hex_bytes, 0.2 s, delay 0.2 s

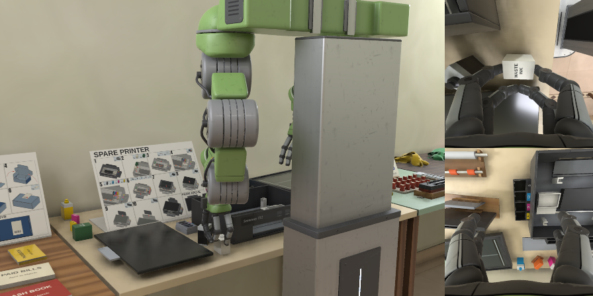R 293 354 1781, 0 100 0, -83 0 -56, 126, tips 18 -74 147, 18 74 147, -18 74 147, -18 -74 147. L -16 521 1378, 0 100 0, 46 0 -89, 43, tips 19 29 146, 18 -31 146, -18 -6 139, -18 6 139. Base. Camera 567, 0 17 99, 100 0 0

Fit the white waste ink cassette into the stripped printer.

8008008008008008000008008008008008008008008008008008008008017FB755800800800C3280083E8158007A68198007B281380084E813800800800
